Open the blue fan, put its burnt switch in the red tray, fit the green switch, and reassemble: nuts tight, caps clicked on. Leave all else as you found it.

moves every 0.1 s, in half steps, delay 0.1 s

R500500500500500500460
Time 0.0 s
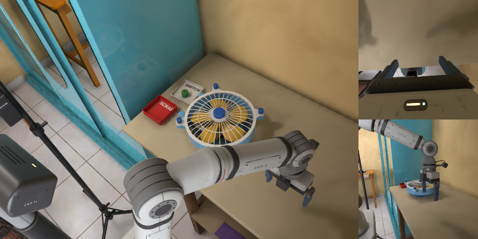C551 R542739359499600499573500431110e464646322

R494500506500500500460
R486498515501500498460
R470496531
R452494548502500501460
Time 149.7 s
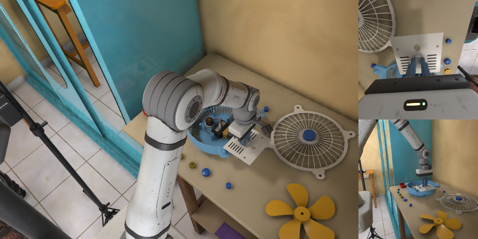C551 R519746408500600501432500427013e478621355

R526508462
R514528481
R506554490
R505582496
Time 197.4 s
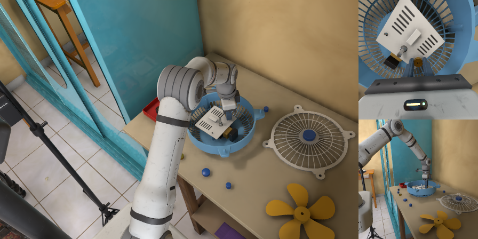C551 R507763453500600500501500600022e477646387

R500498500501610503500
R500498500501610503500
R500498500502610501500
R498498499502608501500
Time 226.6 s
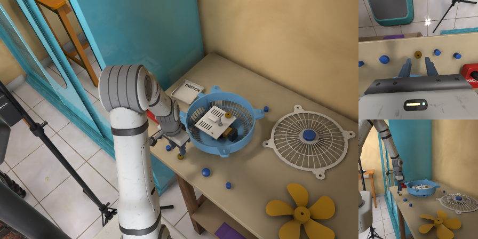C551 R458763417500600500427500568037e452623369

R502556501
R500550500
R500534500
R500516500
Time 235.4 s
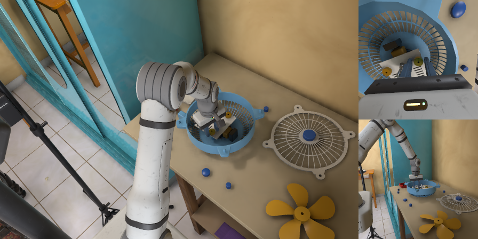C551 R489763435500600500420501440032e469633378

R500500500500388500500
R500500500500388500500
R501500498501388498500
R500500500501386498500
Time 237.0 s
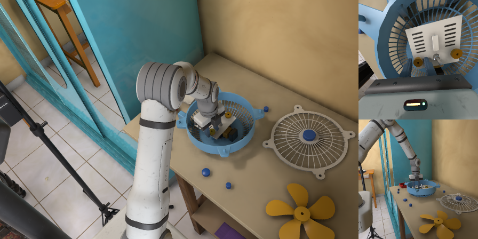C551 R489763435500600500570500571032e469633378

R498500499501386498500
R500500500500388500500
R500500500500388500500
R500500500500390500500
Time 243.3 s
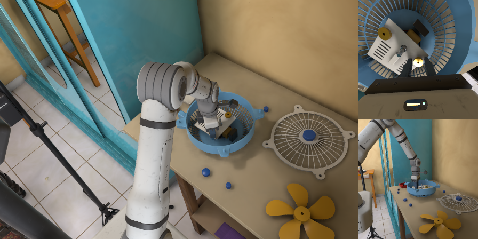C551 R489763435500600500521500402032e469633378

R498500499500388500500
R500500500498386499500
R500500500498386499500
R500498500500388500500
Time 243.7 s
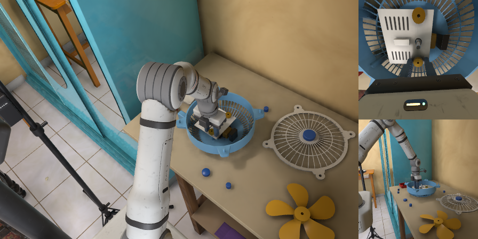C551 R489763435500600500586500449032e469633378

R500498500500388500500
R500500500501388498500
R500500500501386498500
R500500500501386498500
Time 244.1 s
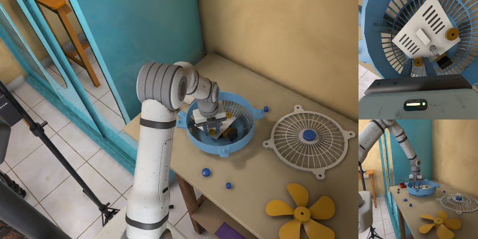C551 R489763435500600500596500527032e469633378

R500500500500388500500
R498500499498388499500
R500498500499386497500
R500498500501386498500
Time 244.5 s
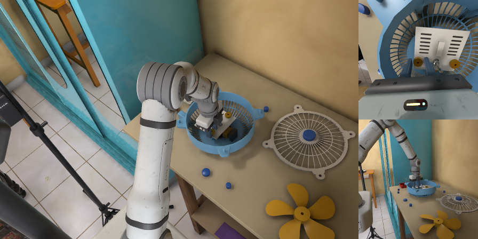C551 R489763435500600500546500589032e469633378

R500500500500388500500
R501500498500388500500
R500500500501390498500
R500498500501400498500
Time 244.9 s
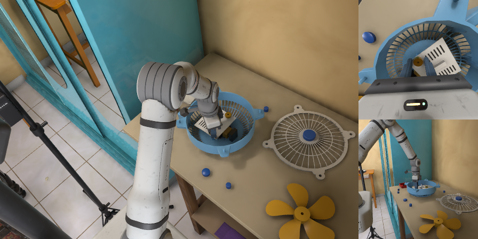C551 R489763435500600500466500594032e469633378

R498500499500418500500
R500500500500452500500
R500500500500482500500
hold
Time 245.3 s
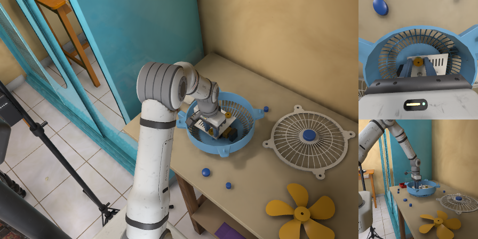C551 R489763435500600500426500567032e469633378

R500500500500500500468
hold
hold
hold
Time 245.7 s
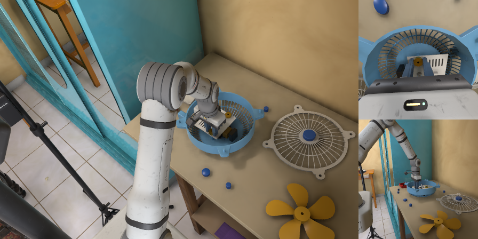C551 R489763435500600500426500567023e469633378

hold
hold
R500498500500532500500
R500498500500564500500
R500498500500588500500
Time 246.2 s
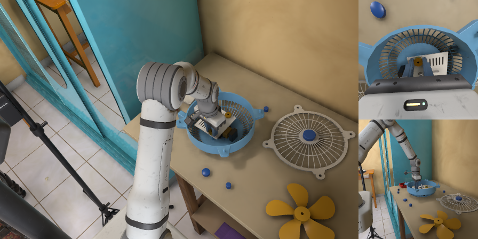C551 R489763435500600500437500578022e469633378

R500500500500602500500
R500498500499608502500
R500498500501608503500
R500498500501610503500
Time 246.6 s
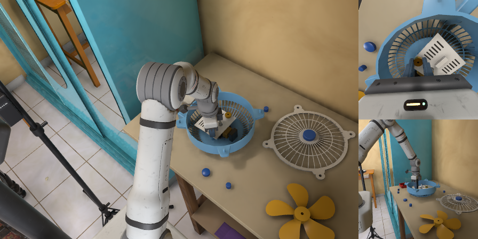C551 R489763435500600500504500600022e469633378

R500500500502610501500
R499498502502610501500
R499498502502610501500
R499498502502610501500
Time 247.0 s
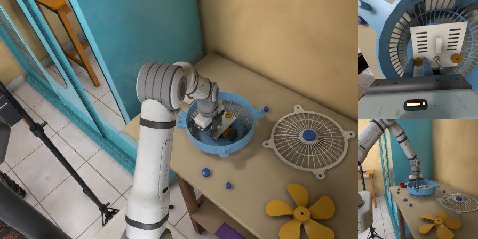C551 R489763435500600500575500567022e469633378

R499500502502608501500
R499498502502608501500
R502498501502610501500
R502498501502610501500
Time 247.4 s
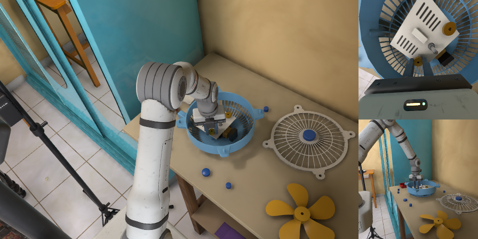C551 R489763435501600499600499494022e469633378

R502500501502610501500
R502498501502610501500
R502498501503610502500
R502498501503608502500
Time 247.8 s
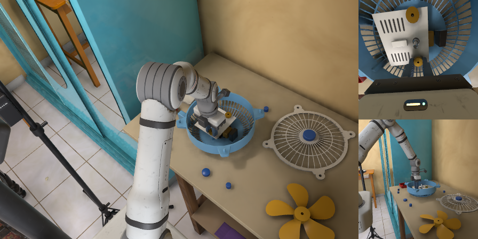C551 R489763435500600499565499424022e469634378

R500500500502608501500
R500500500502610501500
R500500500502610501500
R500500500502610501500
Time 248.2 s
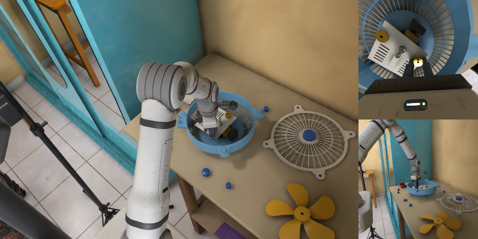C551 R489763435500600499492499400022e469634378

R500500500502610501500
R500500500502610501500
R500500500502608501500
R500500500502602501500
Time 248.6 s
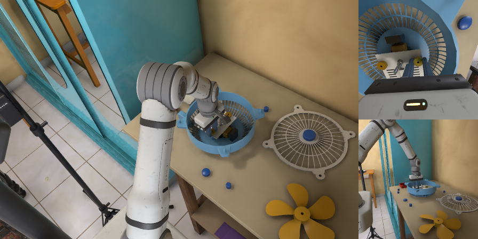C551 R489763435500600499423500436022e469634378

R498500499502592501500
R498500499502570501500
R498500499502544501510
R498500499500522500500
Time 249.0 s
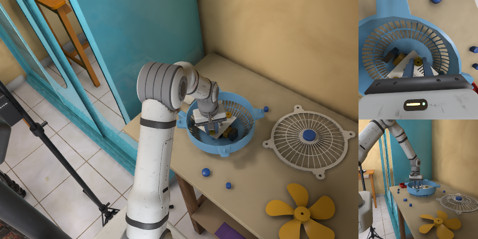C551 R490763435500600500401500489022e469634378

hold
hold
R500498500
hold
hold
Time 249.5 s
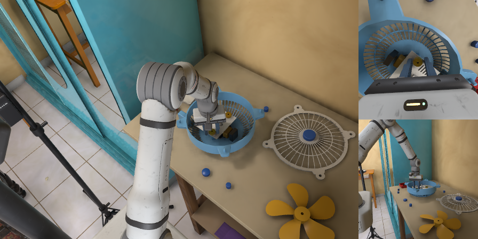C551 R489763435500600500400500495032e469634378

hold
R500500500500470500500
R500500500500440500500
R500500500500416500500
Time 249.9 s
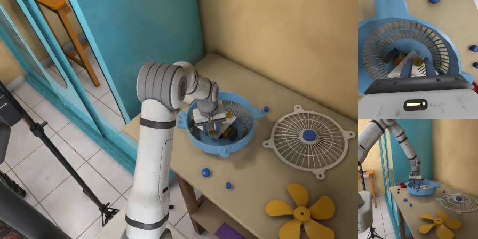C551 R489763435500600500402500481032e469634378

R501500498500404500500
R501500498500398500500
R500498500501398498500
R500498500501398498500
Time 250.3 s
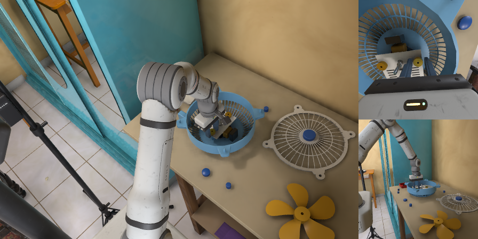C551 R490763435500600500436500423032e469634378

R498500499500398500500
R500500500500398500500
R500500500500396500500
R500498500499396497500
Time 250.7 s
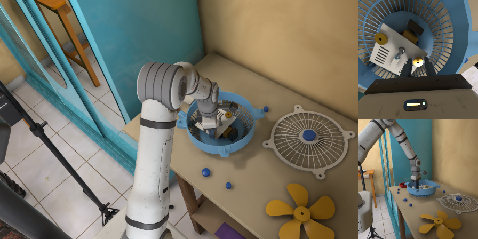C551 R489763435500600500505501400032e469633378

R500500500499398497500
R500500500500398500500
R500500500500398500500
R500500500500396500500
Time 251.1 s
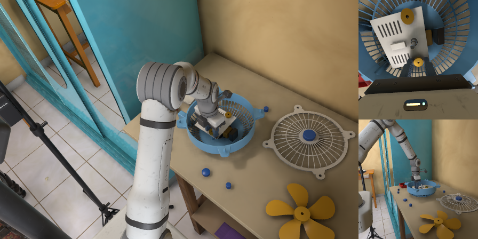C551 R489763435500600500572500430032e469633378

R498500499499398497500
R500500500499410497500
R500498500500426500500
R500498500500456500500
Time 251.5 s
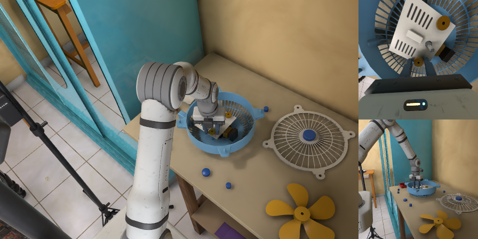C551 R489763435500600500600500492032e469633378

R500500500500484500500
hold
R500500500500500500468
hold
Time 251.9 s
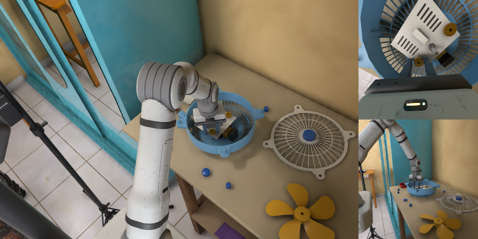C551 R489763435500600500600500505032e469634378

hold
hold
hold
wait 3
R498500499500532500500
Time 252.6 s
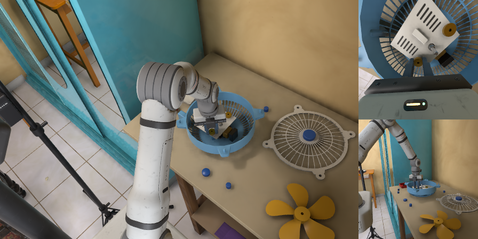C551 R489763435500600500600500505022e469633378

R498500499500566500500
R498500499499590502500
R498502499501602503500
R498502499501608503500
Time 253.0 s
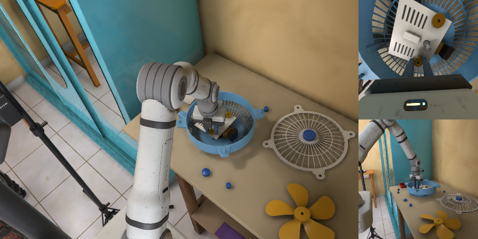C551 R489763435500600500594500466022e469633378

R498502499501610503500
R498504499501610503500
R498504499501610503500
R498504499501610503500
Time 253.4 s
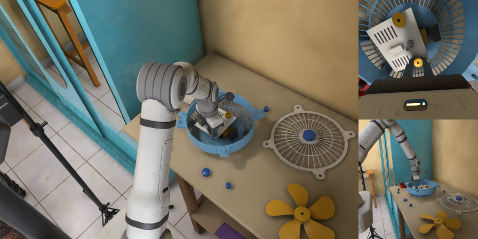C551 R490763435501600500542500409022e469634378

R498506499501612503500
R498506499502612501500
R498506499502610501500
R497508501502604501500
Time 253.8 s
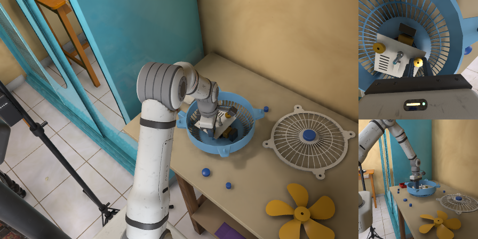C551 R490763435500600500464500407022e469634378

R499508502502594501500
R499508502502570501500
R499508502502546501500
R499508502502524501500
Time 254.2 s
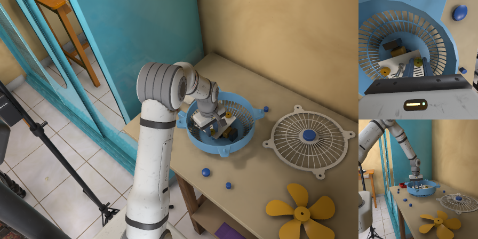C551 R489763435500600500415500447022e469634379

hold
hold
R499504502
R499500502500502500515
hold
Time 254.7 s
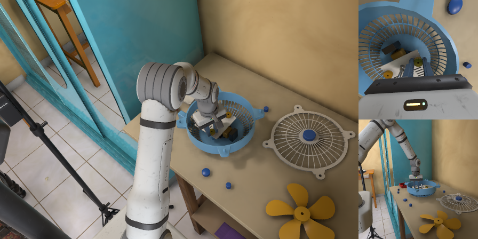C551 R489763435500600500410500456022e469634378

hold
hold
hold
hold
hold
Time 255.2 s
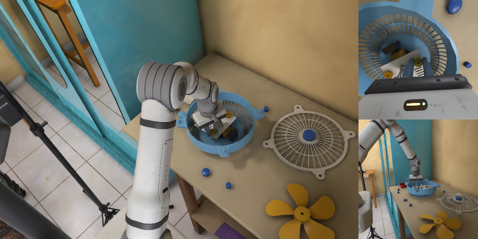C551 R489763435500600500410500456027e469634378

R501498498
R501496498
R500486500
R498470499
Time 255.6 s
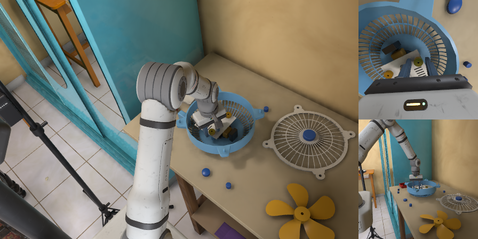C551 R489763435500600500410500456037e469633378

R498440499
R502416497500500500518
R514410485
R528426466500498500500
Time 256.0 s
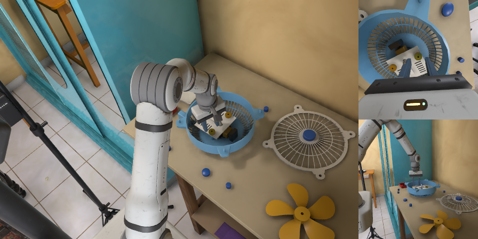C551 R489752435500600500410500456037e467628372

R548462440499494502500
R564494422500492500500
R571514414500492500500
R572520413498492499500
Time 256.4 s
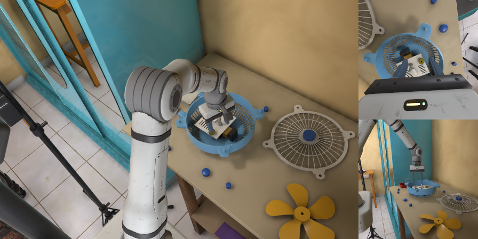C551 R498742423500600500412500453055e468621361

R572520413498492499500
R572520413498492499500
R572520413500492500500
R572520413500492500500
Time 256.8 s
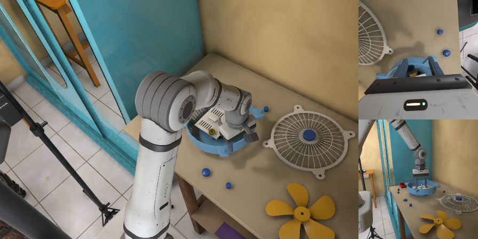C551 R513747405500600500414500448055e475620354

R573520411498490499500
R572520413499490497500
R572520413498492499500
R572520413498492499500
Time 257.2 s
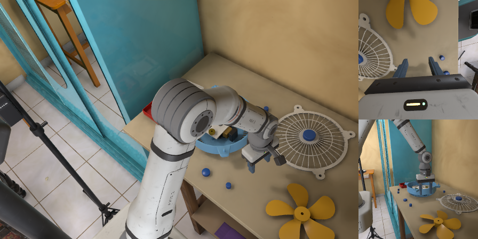C551 R528751386500600501418500443055e484620347

R572520413498492499500
R572520413498492499500
R569518418498492499500
R562516425499494497500
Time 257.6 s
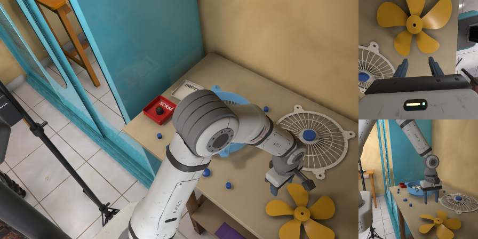C551 R543755367499600500422500438055e493622340

R545512445499496497500
R528506466500496500500
R512504484
hold
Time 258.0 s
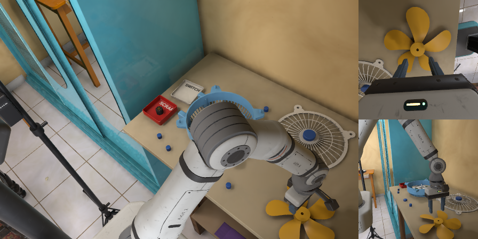C551 R552758355500600501424500435055e500625335

hold
hold
R502512501498498499500
R504528500498496499500
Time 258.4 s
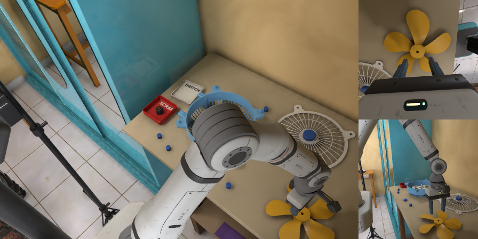C551 R553758355500600500424500435055e500625335

R504542500500496500500
R503548499500496500500
R501542498
R500532500
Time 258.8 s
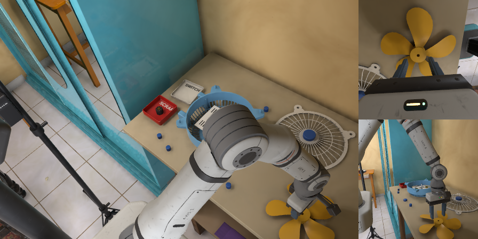C551 R554766355500600500426500433055e506629337

R500518500
hold
hold
R498498499500500500460
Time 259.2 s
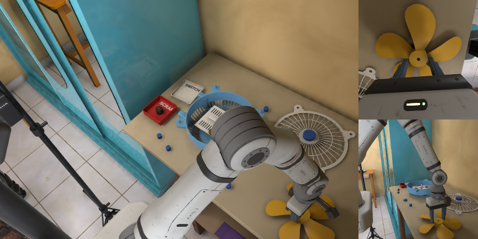C551 R554770355500600500426500432055e508632338

R498500499500500500460
R500500500500500500460
R500500500500500500460
R500498500500500500460
R500498500500500500490
